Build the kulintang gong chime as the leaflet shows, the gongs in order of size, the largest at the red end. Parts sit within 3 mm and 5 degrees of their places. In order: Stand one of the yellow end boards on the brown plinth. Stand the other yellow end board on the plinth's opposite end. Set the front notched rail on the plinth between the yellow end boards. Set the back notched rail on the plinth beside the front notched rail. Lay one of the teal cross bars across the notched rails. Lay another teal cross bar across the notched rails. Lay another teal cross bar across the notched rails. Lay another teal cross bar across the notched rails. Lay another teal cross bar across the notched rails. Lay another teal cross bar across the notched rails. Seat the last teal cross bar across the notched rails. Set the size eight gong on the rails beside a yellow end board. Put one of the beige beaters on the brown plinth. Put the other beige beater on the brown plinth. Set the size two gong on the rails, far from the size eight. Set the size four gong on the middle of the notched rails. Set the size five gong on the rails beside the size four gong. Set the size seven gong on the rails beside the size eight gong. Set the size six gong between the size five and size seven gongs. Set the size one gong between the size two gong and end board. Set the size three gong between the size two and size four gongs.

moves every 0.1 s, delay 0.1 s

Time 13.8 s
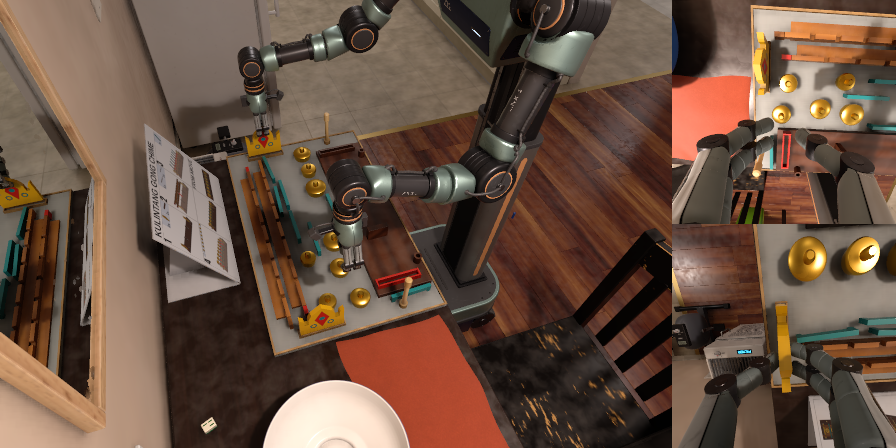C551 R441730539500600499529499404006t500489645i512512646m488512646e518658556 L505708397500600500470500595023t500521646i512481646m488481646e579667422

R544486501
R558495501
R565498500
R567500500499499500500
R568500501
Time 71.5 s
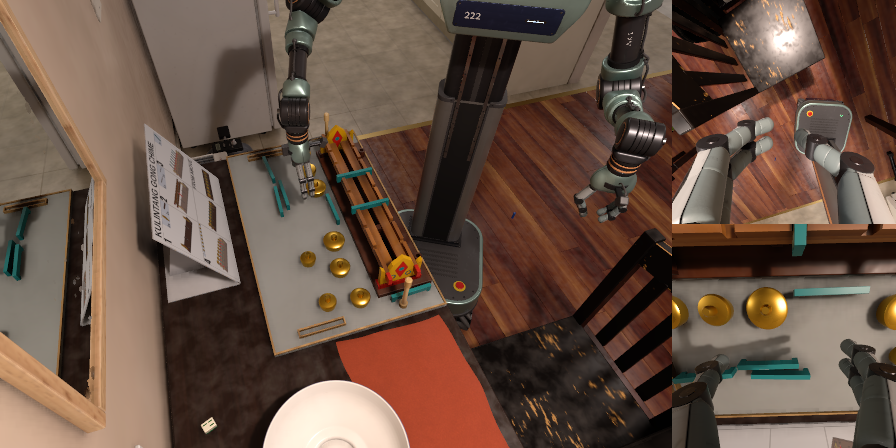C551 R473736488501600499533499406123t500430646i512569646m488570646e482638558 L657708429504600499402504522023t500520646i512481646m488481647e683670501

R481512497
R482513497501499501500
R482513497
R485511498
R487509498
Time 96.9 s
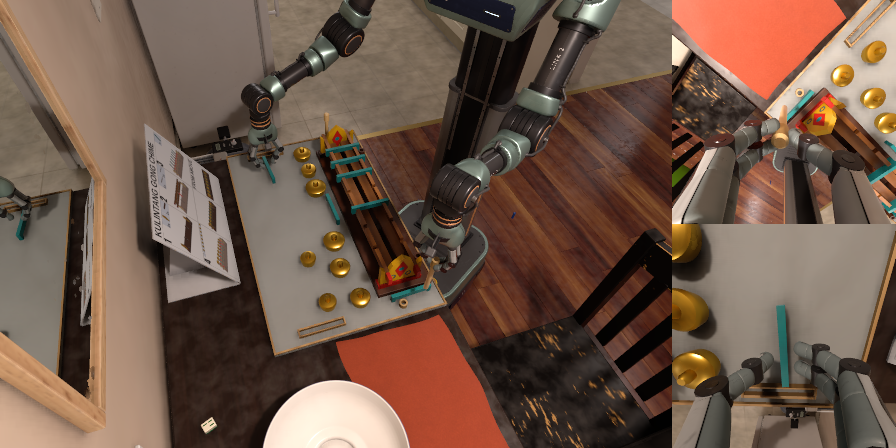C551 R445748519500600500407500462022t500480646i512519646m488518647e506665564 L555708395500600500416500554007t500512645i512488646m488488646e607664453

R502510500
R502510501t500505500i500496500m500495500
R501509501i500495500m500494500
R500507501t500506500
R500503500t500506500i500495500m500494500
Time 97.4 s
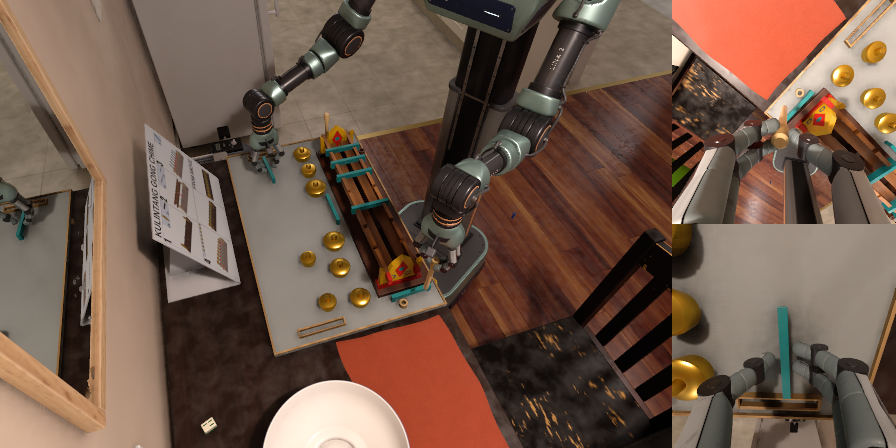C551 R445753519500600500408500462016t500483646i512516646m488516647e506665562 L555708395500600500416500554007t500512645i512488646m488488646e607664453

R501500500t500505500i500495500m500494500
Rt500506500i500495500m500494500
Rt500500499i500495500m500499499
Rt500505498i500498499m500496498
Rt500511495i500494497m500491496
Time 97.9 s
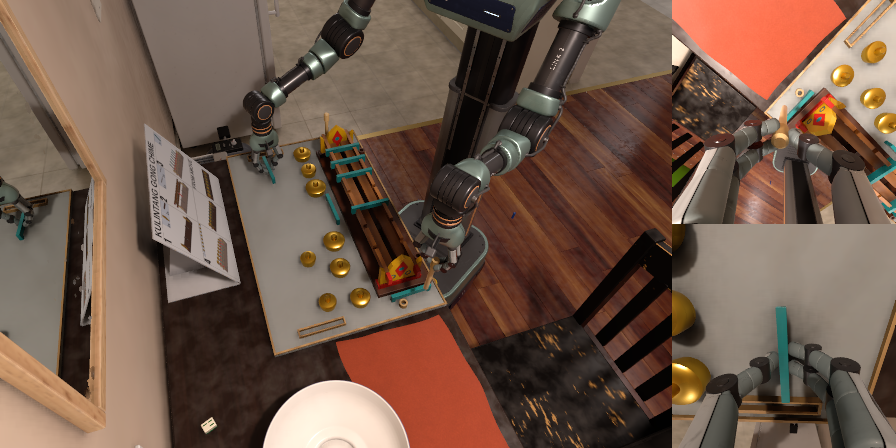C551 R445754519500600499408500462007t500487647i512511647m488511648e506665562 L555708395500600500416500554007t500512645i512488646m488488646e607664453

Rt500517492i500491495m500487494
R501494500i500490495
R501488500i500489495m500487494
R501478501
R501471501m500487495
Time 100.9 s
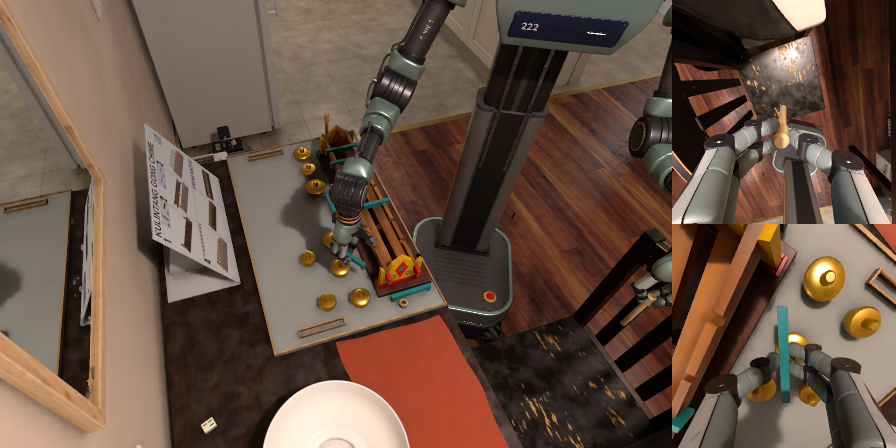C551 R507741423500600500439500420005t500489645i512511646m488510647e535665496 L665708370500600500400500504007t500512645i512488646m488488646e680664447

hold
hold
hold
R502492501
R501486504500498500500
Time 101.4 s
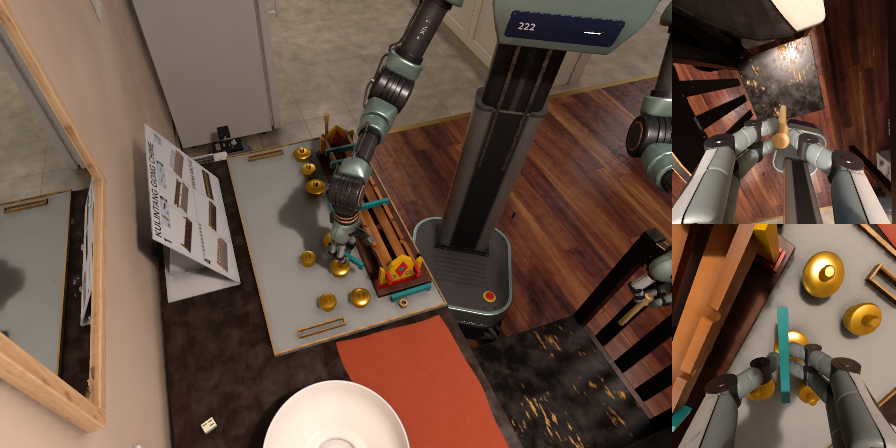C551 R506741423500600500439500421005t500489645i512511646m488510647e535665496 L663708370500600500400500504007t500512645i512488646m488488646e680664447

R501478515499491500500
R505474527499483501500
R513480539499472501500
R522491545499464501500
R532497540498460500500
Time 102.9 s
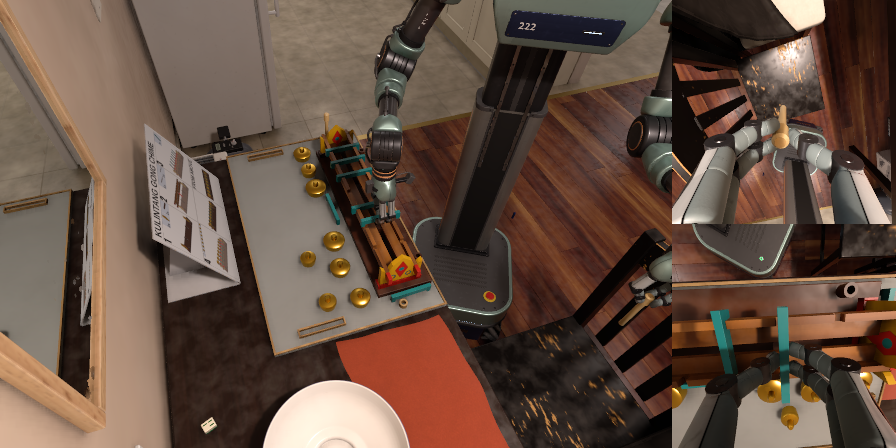C551 R530732448502600494530494405005t500489645i512511646m488510647e541668530 L663708370500600500400500504007t500512645i512488646m488488646e680664447

R499501501500499501500
R499502501
R500503501500499501500
R500506501500499500500
R500508501
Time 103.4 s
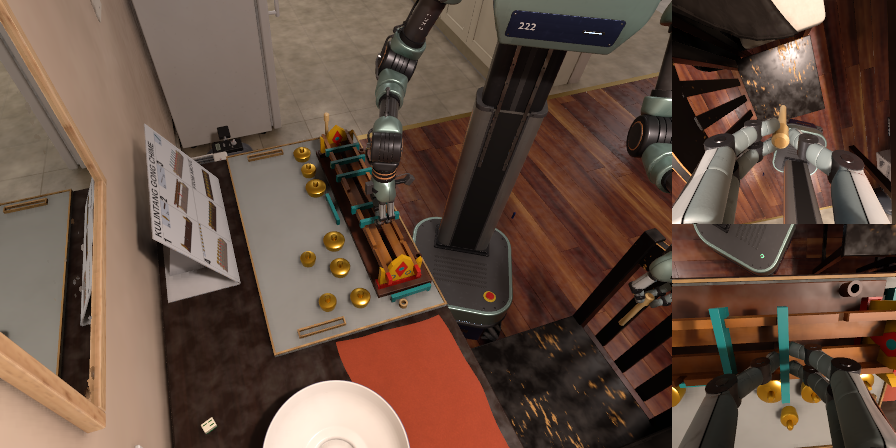C551 R530733448501600495532495405005t500489645i512511646m488510647e542668530 L663708370500600500400500504007t500512645i512488646m488488646e680664447

R501509501
R501508501
R500506501
R500504501
hold
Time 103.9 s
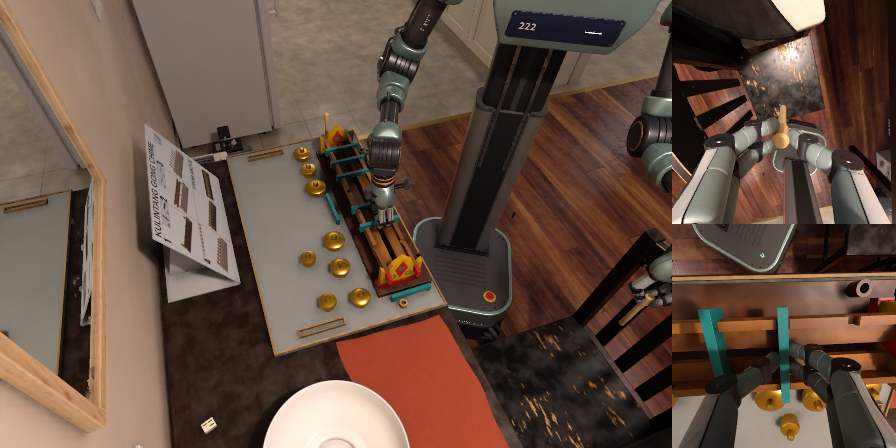C551 R530738448501600495532495405005t500489645i512511646m488510647e543669529 L663708370500600500400500504007t500512645i512488646m488488646e680664447

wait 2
Rt500511496i500491497m500490496
R500499501t500504499i500497499m500496499
Rt500499500i500501500m500501500
Rt500498500i500502500m500502500
Rt500497500i500503500m500503500
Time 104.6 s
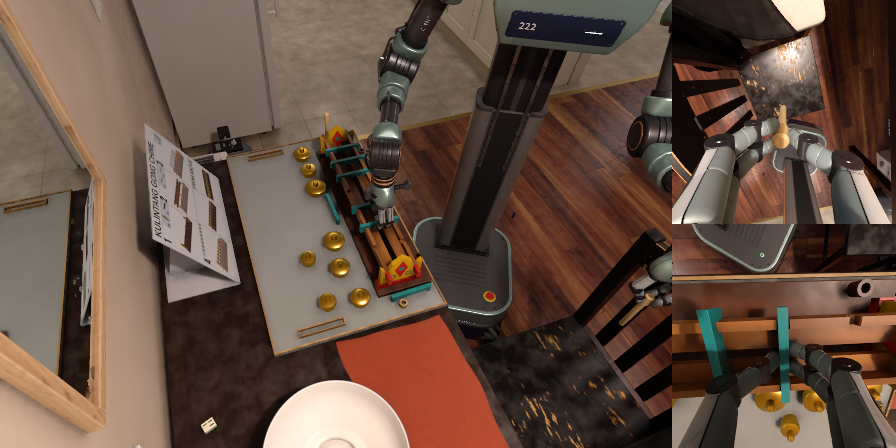C551 R530738448501600495532495405007t500488646i512512647m488512647e543669529 L663708370500600500400500504007t500512645i512488646m488488646e680664447

R501498501t500496500i500504500m500504500
R501494501t500494500i500506500m500507500
R501489501i500504500m500505499
R500485501
R499483501500502500500t500501500i500498500m500499500
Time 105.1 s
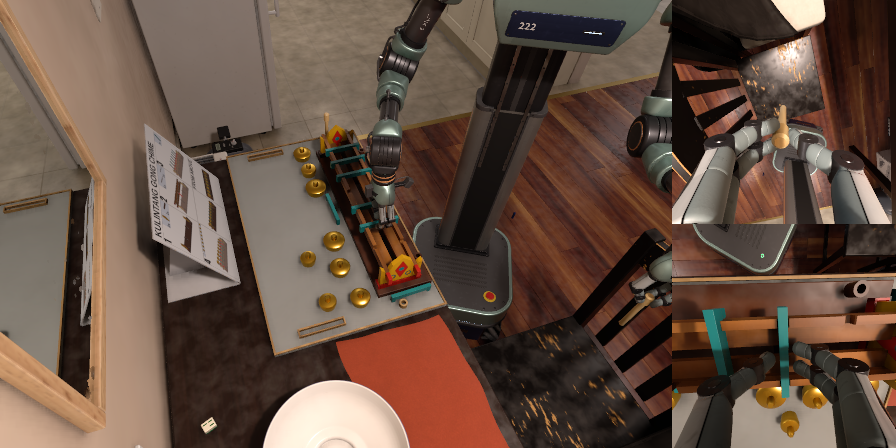C551 R530735448501600494532494405020t500481646i512518647m488518647e543668530 L663708370500600500400500504007t500512645i512488646m488488646e680664447

R494487505501509500500i500498500m500498500
R488495511503517501500
R481499517505527500500
R475499522505535500500
R471499524506539499500
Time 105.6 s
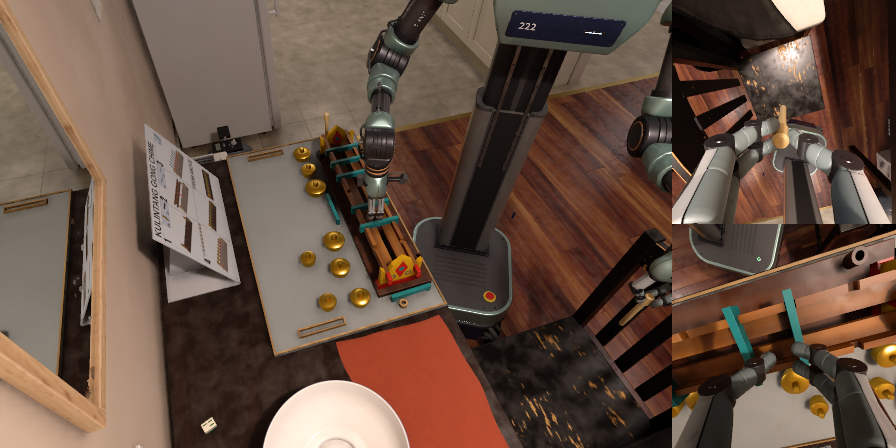C551 R523732454500600500502500400017t500483646i512516647m488517647e536665532 L663708370500600500400500504007t500512645i512488646m488488646e680664447

R470499526506541498500
R470499526506541498500
R471499525505540497500
R471499525505540496500
R471501525504540495500
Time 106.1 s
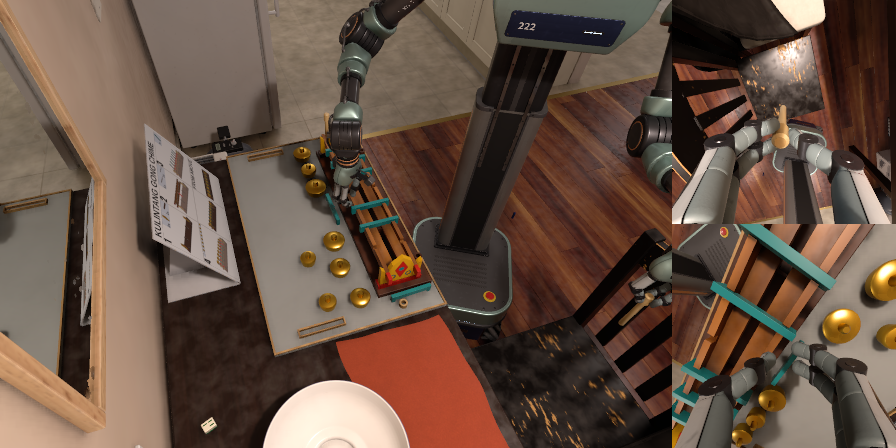C551 R508732467507599508435511425017t500483646i512516647m488516647e518652537 L663708370500600500400500504007t500512645i512488646m488488646e680664447

R475511522503535496500
R480522518502528496500
R487530513501520497500
R493531507500511499500
R498524503500504500500
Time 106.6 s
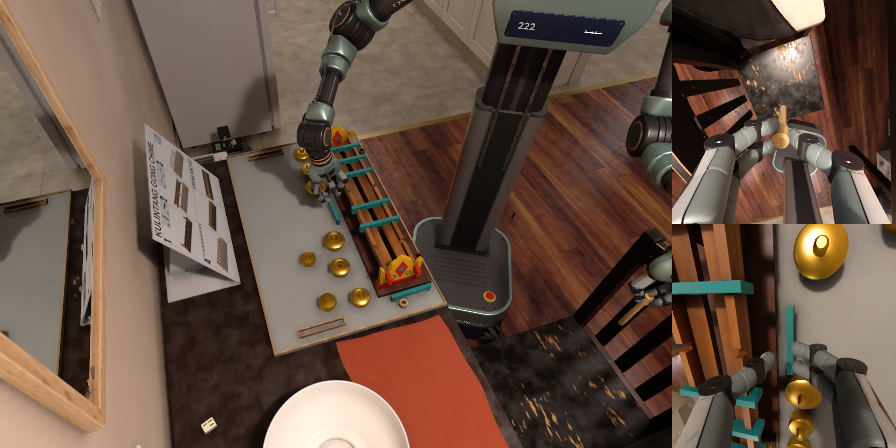C551 R497742476518598506407519468017t500483646i512516647m488516647e512646538 L663708370500600500400500504007t500512645i512488646m488488646e680664447

R500514501
R501506501500500501500
hold
hold
R501499501
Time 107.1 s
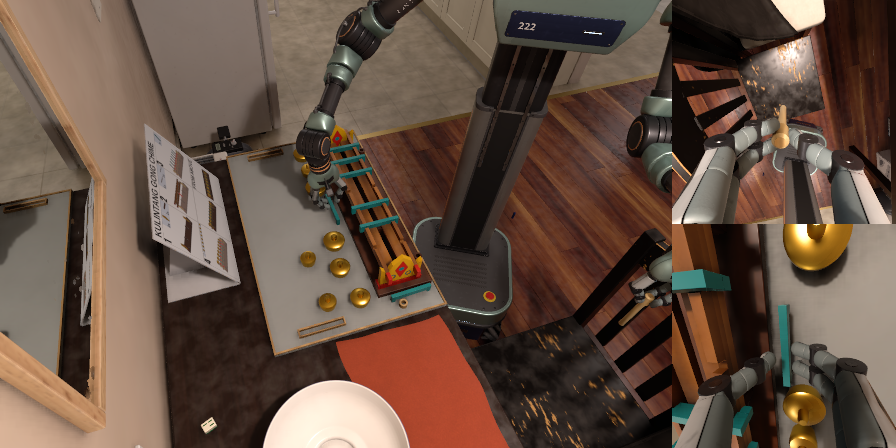C551 R496748476518598506407519470017t500483646i512516647m488516647e516651535 L663708370500600500400500504007t500512645i512488646m488488646e680664447

hold
hold
R502499501
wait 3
R501502500
R501506500
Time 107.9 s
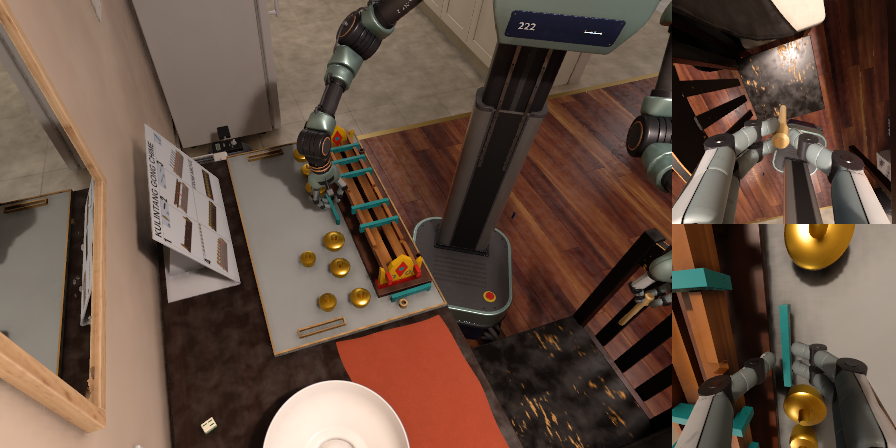C551 R497748476518598506407519469017t500483646i512516647m488516647e516651535 L663708370500600500400500504007t500512645i512488646m488488646e680664447

R501509500
R500511500t500505500i500496500m500495500
R500509501t500506500i500495500
R501507501t500506500i500495500m500495500 Lt500486494i500509497
R501503500t500506500i500495500m500494500
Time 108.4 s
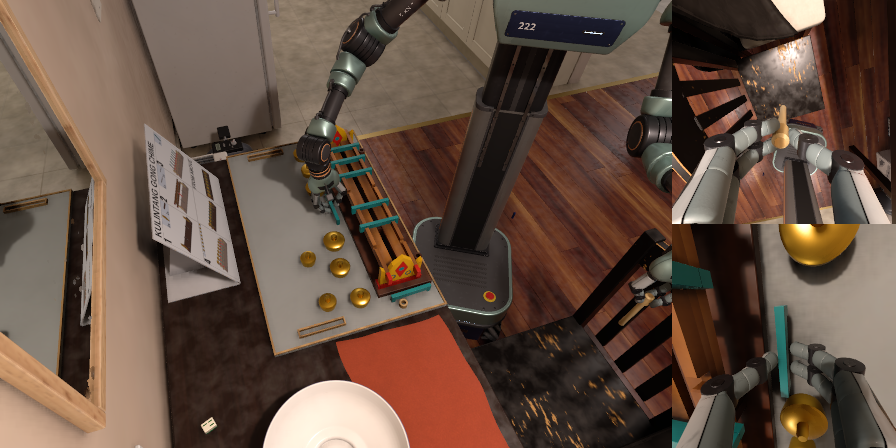C551 R496753476518598506407519469011t500486646i512514647m488514647e519654533 L663708370500600500400500504007t500512645i512488646m488488646e680664447

Rt500502500i500499500m500499500
Rt500507497i500496498m500495498
Rt500513493i500492496m500491495
Rt500516492i500489495m500488495
R501499501m500488495
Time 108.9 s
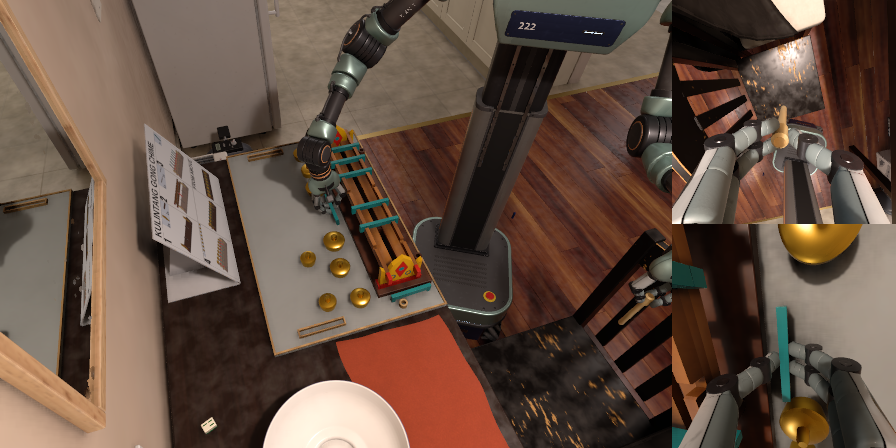C551 R496754476518598506407519469006t500489646i512512647m488512647e520655532 L663708370500600500400500504006t500511645i512487646m488488646e680664447

R501498501i500488495m500487495
R501493501
R501485501
R500472501
R501461501500498500500
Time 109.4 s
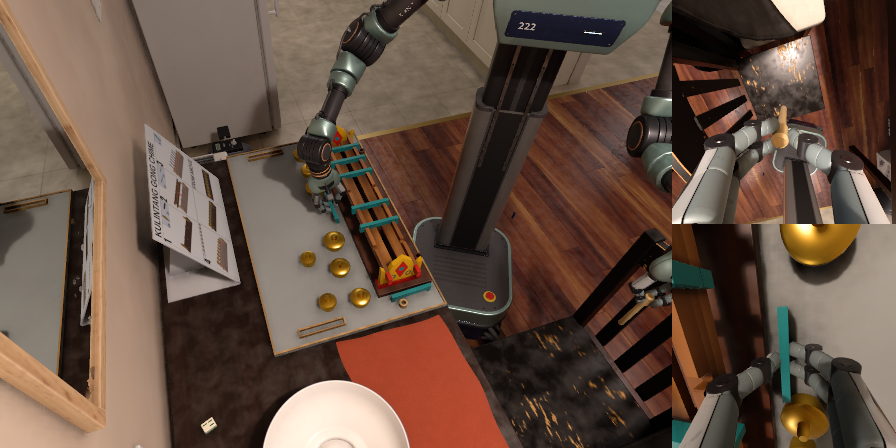C551 R496751476518598506407519469005t500490645i512512646m488511647e518654534 L663708370500600500400500504006t500511645i512487646m488488646e680664447

R505456501499492501500
R510460503499484501500
R516472504499473502500
R520486504498465503500
R522494505497461503500
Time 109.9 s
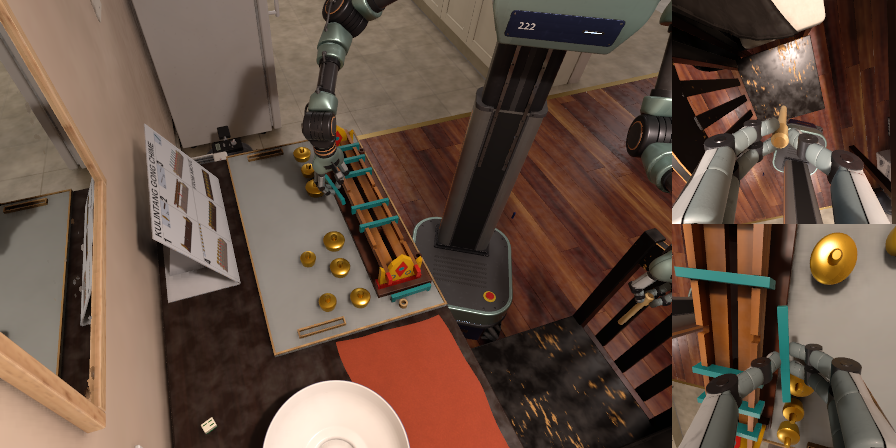C551 R500732477514599508416516448005t500490645i512512646m488511647e507638541 L663708370500600500400500504006t500511645i512487646m488488646e680664447

R522498506496461503500
R522499506496460502500
R521499505496460502500
R521499506495460501500
R521499506495462500500
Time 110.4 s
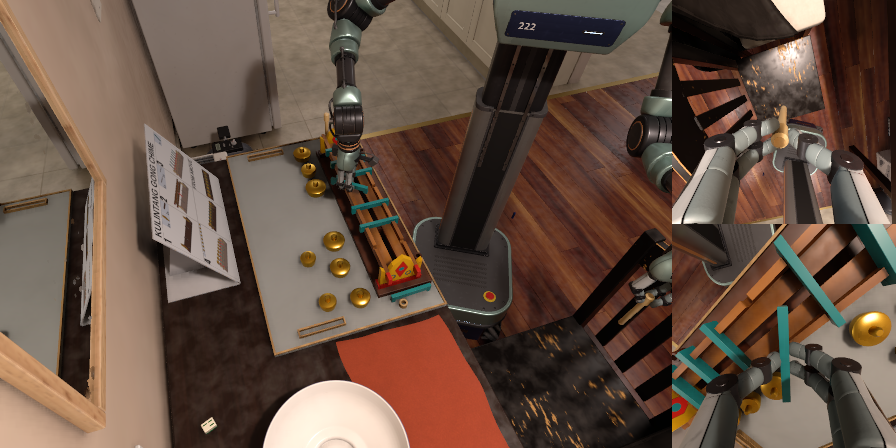C551 R511731479502600507472507404005t500490645i512512646m488511647e511639547 L663708370500600500400500504006t500511645i512487646m488488646e680664447

R518499505496466500500
R515499504496471500500
R510500503497481499500
R506501502499490499500
R503502501500496500500
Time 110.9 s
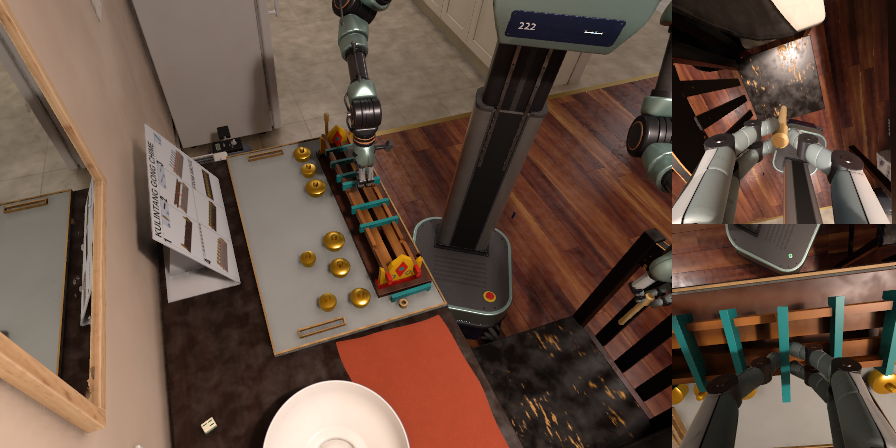C551 R519731481500600500527500404005t500490645i512512646m488511647e514638553 L663708370500600500400500504006t500511645i512487646m488488646e680664447

R501502501
hold
hold
hold
R501500501499499500500
R501500501498499500500
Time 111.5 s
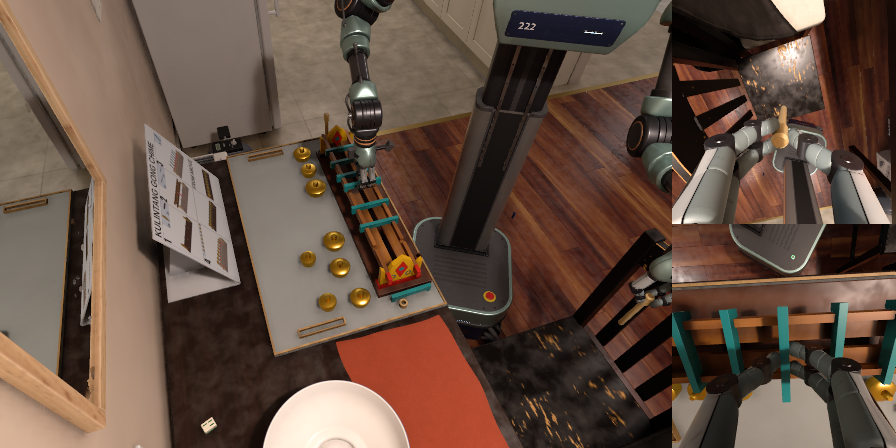C551 R519732481500600500530500405005t500490645i512512646m488511647e515639553 L663708370500600500400500504006t500511645i512487646m488488646e680664447

R500501501498499500500
R500502501
R501505501
R501507500
R501508500
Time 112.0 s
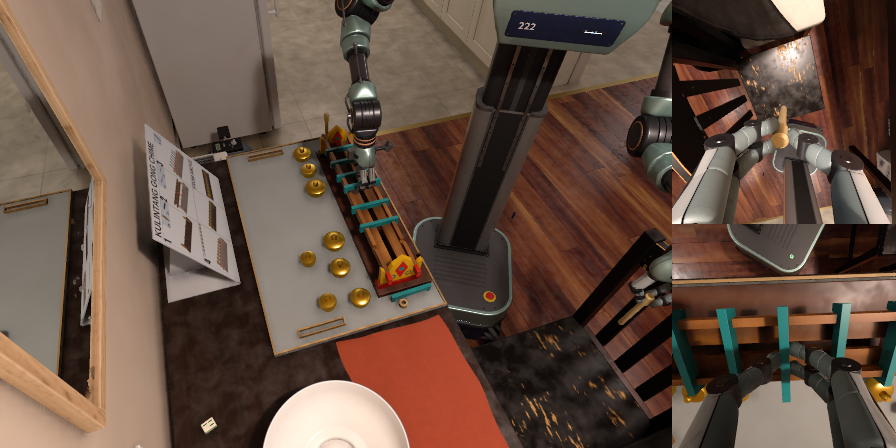C551 R519734482500600498532498405005t500490645i512512646m488511647e516640554 L663708370500600500400500504006t500511645i512487646m488488646e680664447

R501507501 Lt500487494i500511496
R501505501
R501503501
R501502501
hold
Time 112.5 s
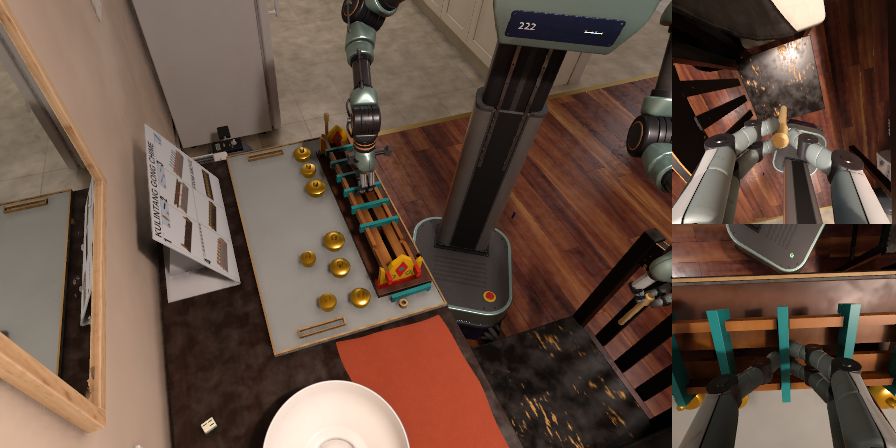C551 R519738481501600498532498405005t500490645i512512646m488511647e520644554 L663708370500600500400500504006t500511645i512487646m488488646e680664447

hold
R500499500t500510495i500491496m500490496
R500498500t500504499i500497499m500497499
Rt500499500i500501500m500501500
Rt500498500i500502500m500502500
R501499501t500497500i500503500m500503500
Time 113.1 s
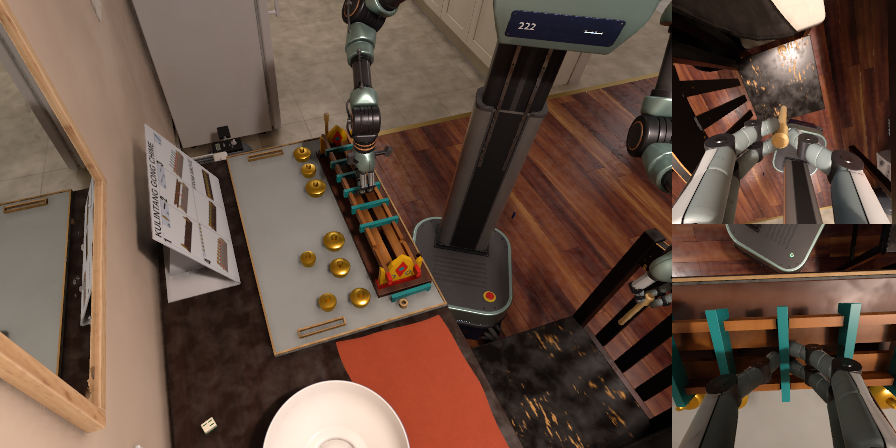C551 R519738481500600498531498405007t500488646i512512646m488512647e520644554 L663708370500600500400500504006t500511645i512487646m488488646e680664447

Rt500496500i500504500m500504500
R501496501t500493500i500506500m500506500
R501492501i500504500m500504500
R501487500
R501483499t500497500i500503500m500503500
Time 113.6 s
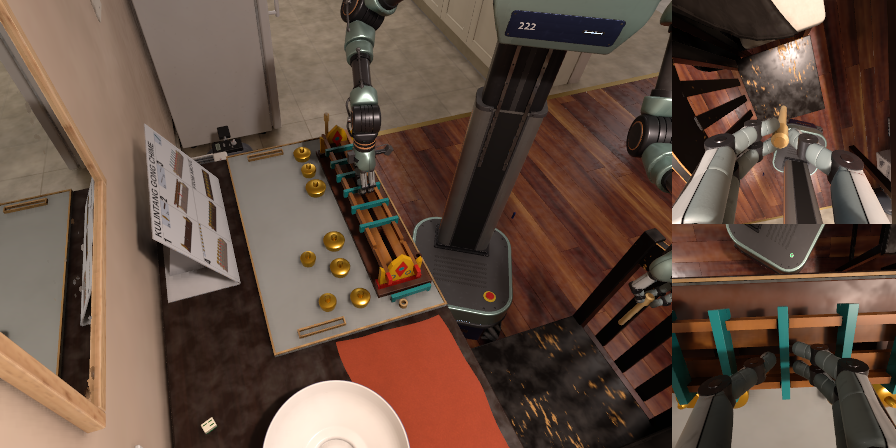C551 R519736481500600498531498405019t500481646i512518646m488518647e519642554 L663708370500600500400500504006t500511645i512487646m488488646e680664447

R502479498500501500500t500489500i500511500m500511500
R503476496500503500500t500482500i500519500m500519500
R506478489500507500500t500475500i500525500m500525500
R508481481500511500500t500473500i500527500m500528500
R511486474500514500500t500473500i500528500m500529500
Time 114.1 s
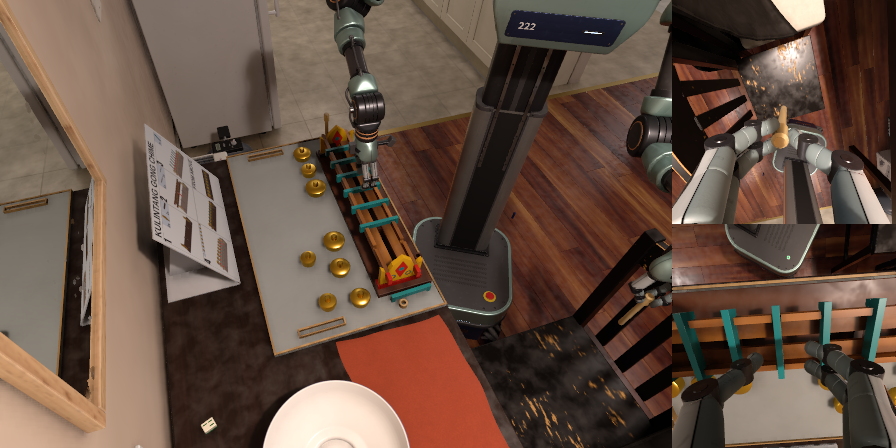C551 R520726479500600498527498404053t500464646i512534647m488534647e510634551 L663708370500600500400500504006t500511645i512487646m488488646e680664447

R512490471500516500500t500475500i500522500m500527499
R513494467500517500500t500484500i500516500m500517499
R514497465500519500500t500490499i500511499m500510499
R516499462500520500500t500495499
R516499462500520501500
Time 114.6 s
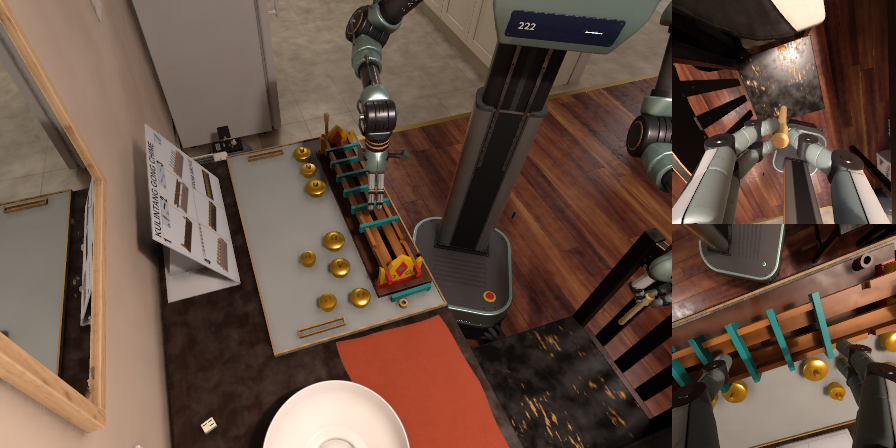C551 R526722463500600498497498400118t500432646i512566647m488568647e525655543 L663708370500600500400500504006t500511645i512487646m488488646e680664447

R515499463500520501500
R515499463500520500500
R515499462500520500500
R515499463500520500500
R515499464500519500500t500501500
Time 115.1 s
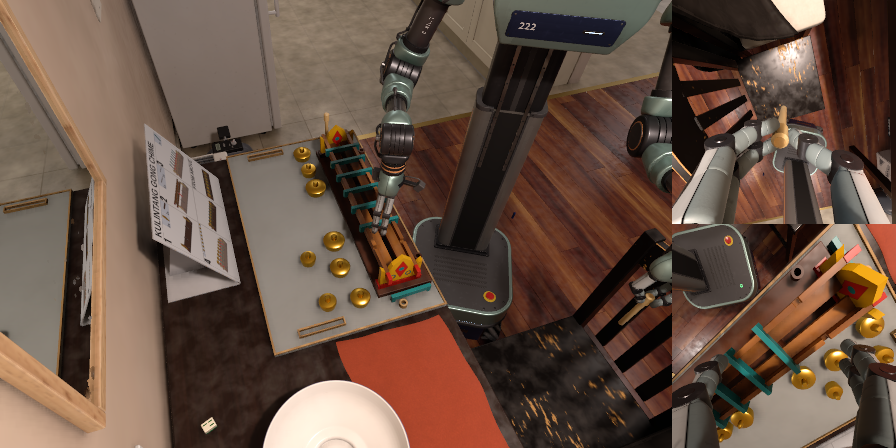C551 R534722442499600499461499408124t500429645i512569646m488570647e546671521 L663708370500600500400500504006t500511645i512487646m488488646e680664447

R515499463500520500500
R514499464500520500500
R514499463500520500500
R514499464500519500500
R514498465500518500500
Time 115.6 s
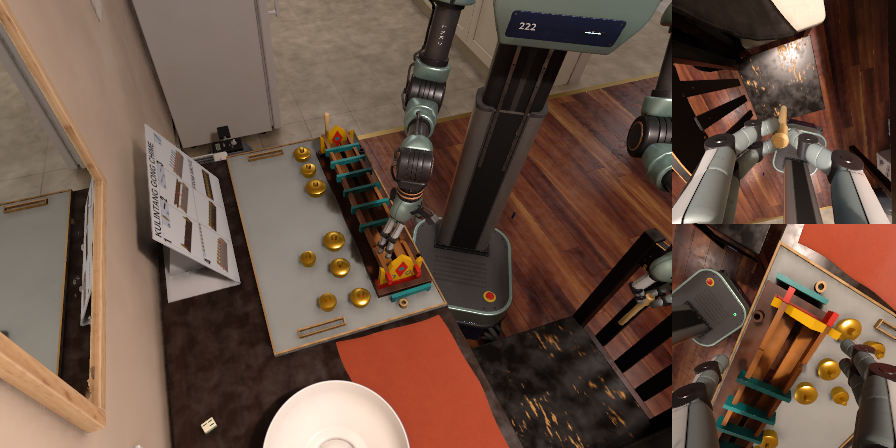C551 R542722422500600500431500428123t500430645i512569646m488570647e559673499 L664708370500600500400500504006t500511645i512487646m488488646e680664447

R512499469499517500500
R511499474499515501500
R509500477499512500500
R508502481500510500500
R505508488500507500500
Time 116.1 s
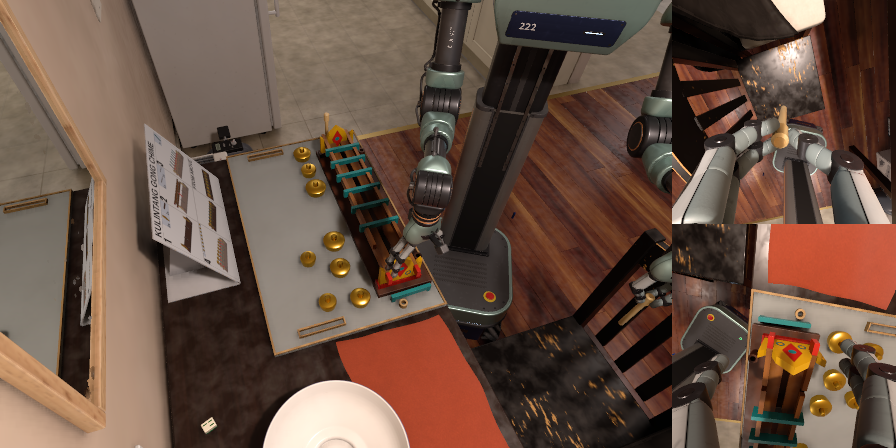C551 R548722406500600500413500451123t500430645i512569646m488570647e565669484 L664708370500600500400500504006t500511645i512487646m488488646e680664447

R503514494499504500500
R501519498499502500500
R501523500
R500527500
R500529500
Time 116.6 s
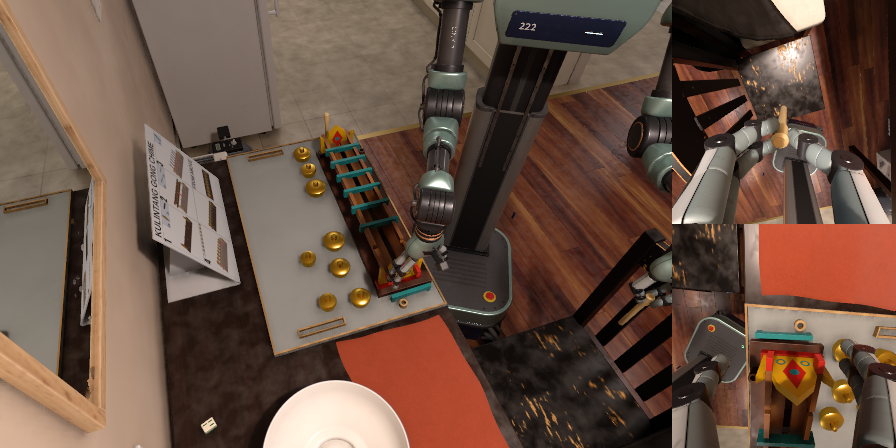C551 R549730402499600500409500458123t500430645i512569646m488570647e566667480 L664708370500600500400500504006t500511645i512487646m488488646e680664447

R500525501
R500521501
R500517501
R500514502
R500510502
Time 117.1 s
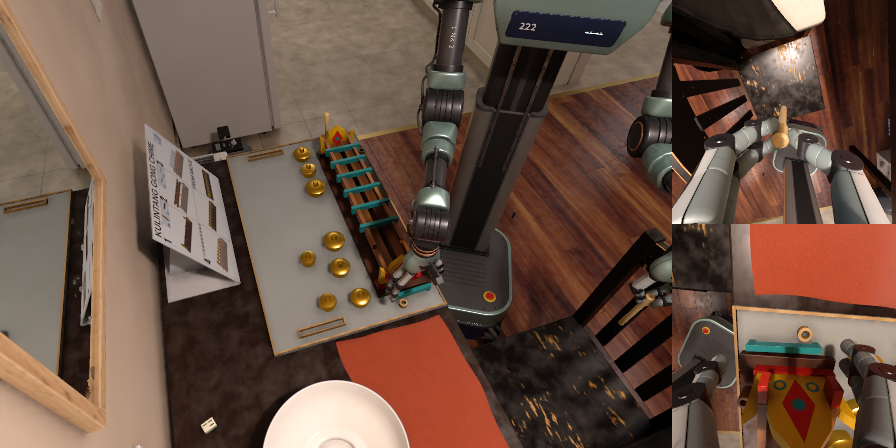C551 R549744401499600500409500458123t500430645i512569646m488570647e565666478 L664708370500600500400500504006t500511645i512487646m488488646e680664447

R500507501
hold
hold
hold
hold
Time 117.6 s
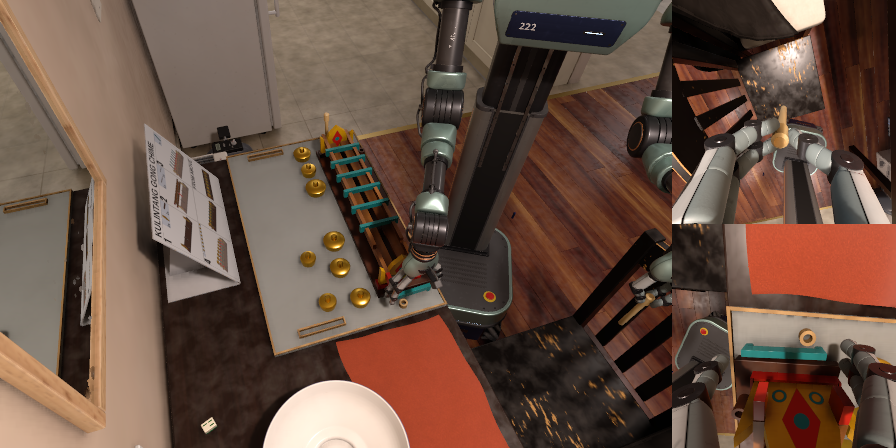C551 R549747401499600500409499458123t500430645i512569646m488570647e564666477 L664708370500600500400500504006t500511645i512487646m488488646e680664447

hold
hold
R499499501
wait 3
R500503501500501500500
R500507502
R501510502500501499500
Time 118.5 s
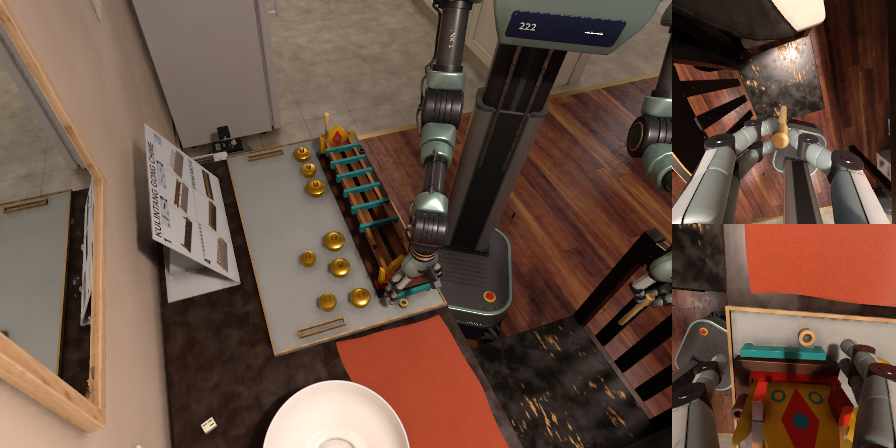C551 R549748401499600500409499458123t500430645i512569646m488570647e564666477 L664708370500600500400500504006t500511645i512487646m488488646e680664447

R501511501t500504500i500495500m500496500
R500510501t500512500i500488500m500488500
R500507501
R500503501t500502501i500499501m500499501
Rt500508503i500496502m500494502
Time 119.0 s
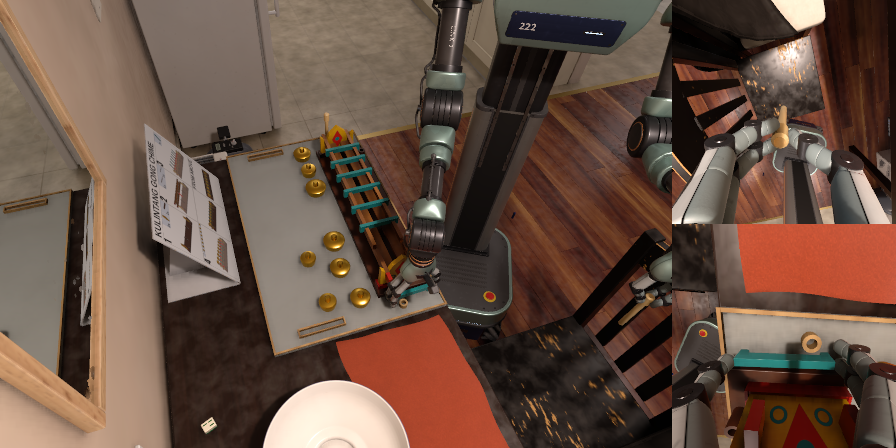C551 R549753402500600500409500459107t500437645i512560647m488562646e563665474 L664708370500600500400500504006t500511645i512487646m488488646e680664447

Rt500518503i500489502m500485503
Rt500525502i500482502m500480503
hold
Rt500523499i500488499m500474501
Rt500522499m500470501
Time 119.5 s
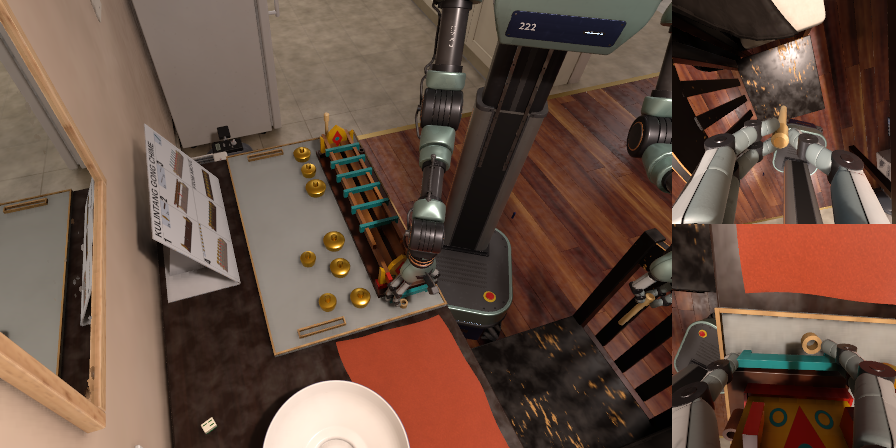C551 R549753402500600500409500459097t500443648i512548649m488566647e563664474 L664708370500600500400500504006t500511645i512487646m488488646e680664447

R501493502t500522499i500491499m500467501
R502485502t500519500i500495500m500473503
R502471501t500511500i500501500m500478503
R500458500t500505500i500508500m500483503
R500450501t500502500i500511500m500485503
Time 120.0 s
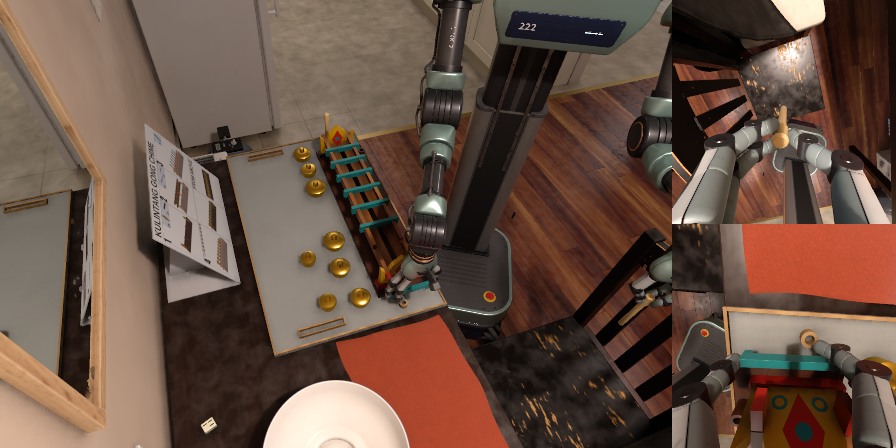C551 R549747402500600500409500459093t500444647i512541648m488567646e564666477 L664708370500600500400500504006t500511645i512487646m488488646e680664447

R499449502t500501500i500511499m500488502
R498454505t500501500i500509499m500490501
R495463511t500501500i500506499m500492501
R488478525501501500500t500503500
R480490540t500507501i500499500m500491502
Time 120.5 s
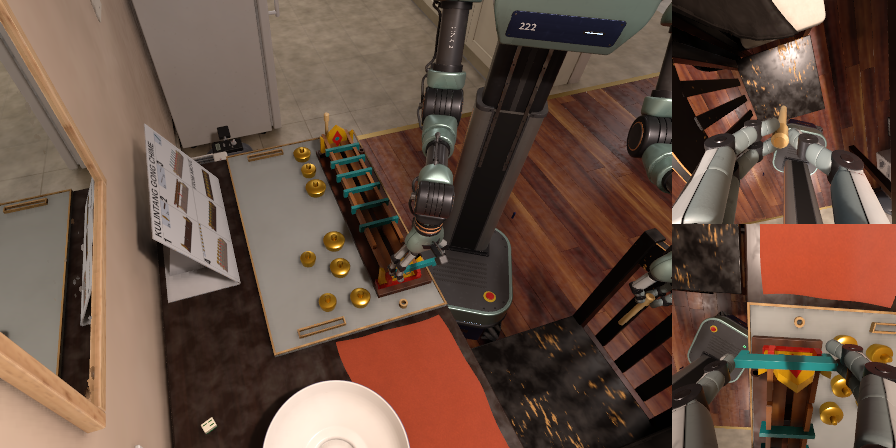C551 R549724404500600500409500459103t500439646i512554647m488563646e565668482 L664708370500600500400500504006t500511645i512487646m488488646e680664447

R476501549500501500500t500511501i500495500m500488502
R476507550500501500500t500516502i500491501m500484503
R481517540t500517502i500491501m500482503
R487524528t500518501i500492500m500479502
R494522514t500515501i500496500
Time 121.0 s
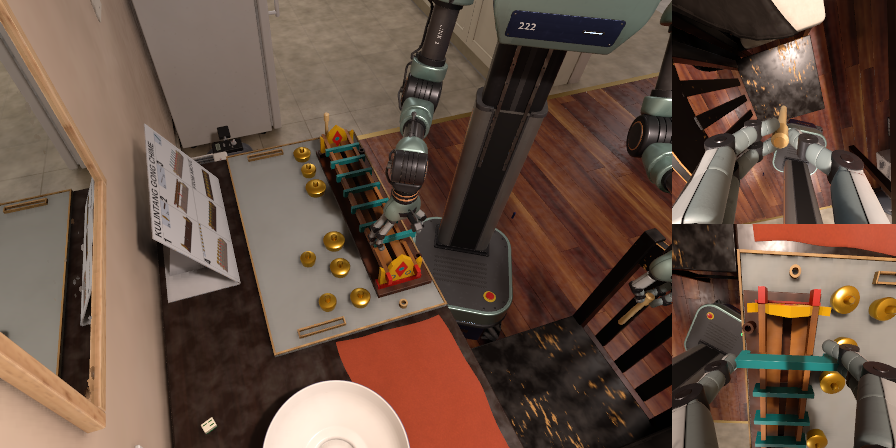C551 R537725426500600500408500460098t500441646i512548648m488565646e555673503 L663708370500600500400500504006t500511645i512487646m488488646e680664447

R498514505t500512500i500499500m500481502
R500506501t500508500i500504500m500484502
Rt500505500i500506500m500486502
Rt500503500i500507499m500488501
Rt500503500i500506499m500490501
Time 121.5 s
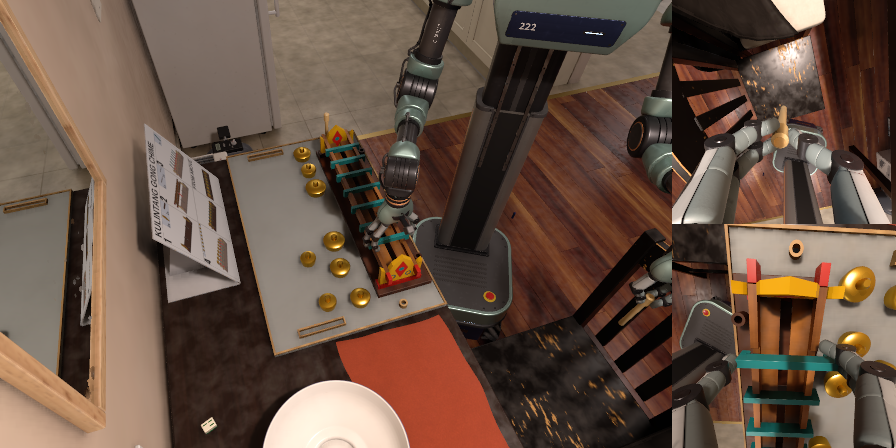C551 R536732429500600500408500461098t500441645i512547648m488564646e553673507 L664708370500600500400500504006t500511645i512487646m488488646e680664447

Rt500503500i500506499m500492501
R500500500499501500500t500503501
R500501500498501500500i500503500m500494501
R499502501t500504501m500493501
R499503502499500500500t500508501i500498500m500491501
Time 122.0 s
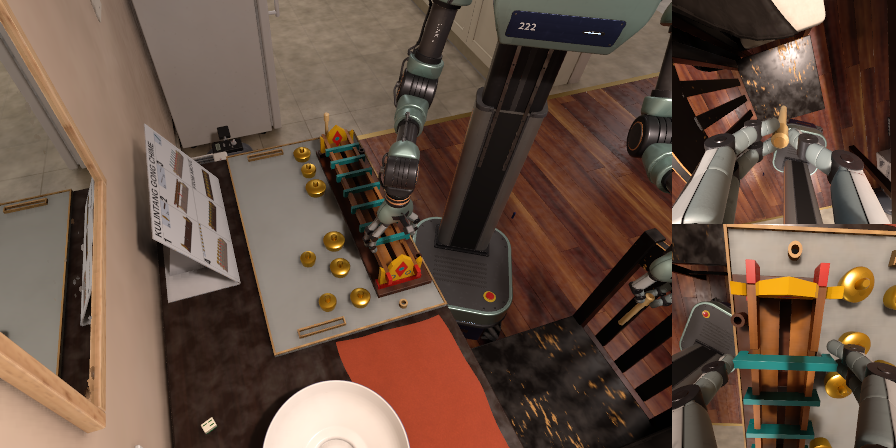C551 R536733429500600499408500461104t500438645i512555647m488563646e553673508 L663708370500600500400500504006t500511645i512487646m488488646e680664447

R500504502t500512501i500495500m500488502
R500503501t500516501i500491500m500484502
Ri500493501
Rt500513501m500485502
R501500501t500509501i500501500m500487502
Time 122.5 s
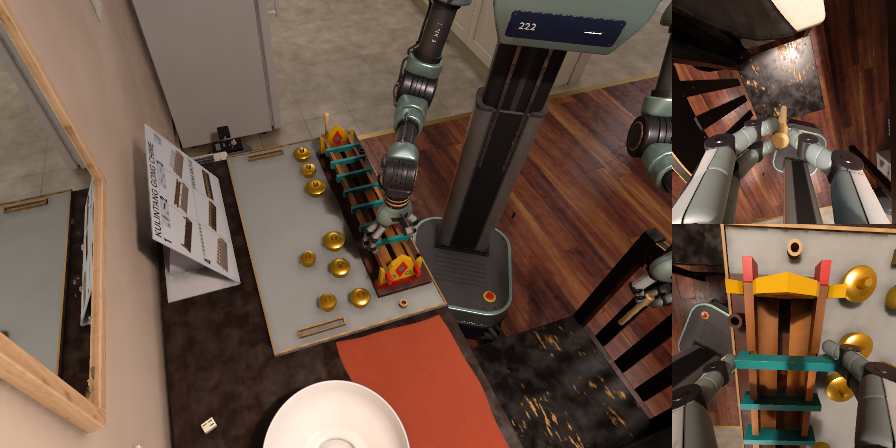C551 R535734429500600498408500461099t500440645i512548647m488564646e553673508 L663708370500600500400500504006t500511645i512487646m488488646e680664447

Rt500506501i500504500m500488502
Rt500504501i500506500m500490502
R500499501498500499500t500504501i500506500m500491502
R500499501497500499500t500503501m500492502
R499500501i500502499
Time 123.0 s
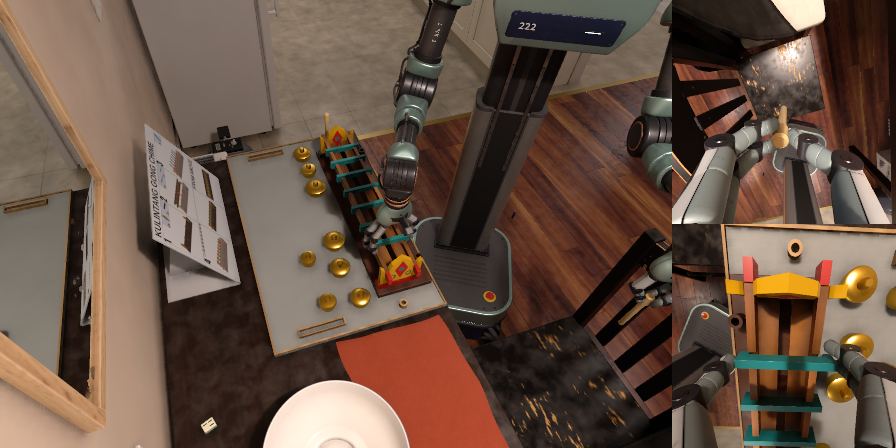C551 R536735429501600497408500461102t500439645i512552648m488563646e553673508 L663708370500600500400500504006t500511645i512487646m488488646e680664447

R500501501t500508501i500499500m500489502
R500503500t500512501i500495500m500487502
R501505500t500515501i500493500m500485502
R500506500t500515501m500484502
R500506501t500513501i500497500m500485502
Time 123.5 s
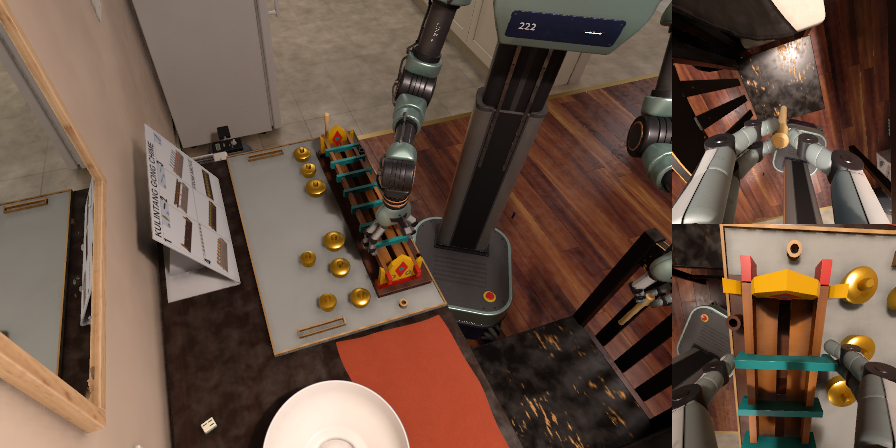C551 R535736429501600496408499461100t500440645i512550647m488563646e553673509 L663708370500600500400500504006t500511645i512487646m488488646e680664447

R500505501t500510501i500501500m500486502
Rt500507501i500503500m500488502
Rt500505501i500504500m500489502
Rt500504501m500490502
Rt500504501i500504500m500492502
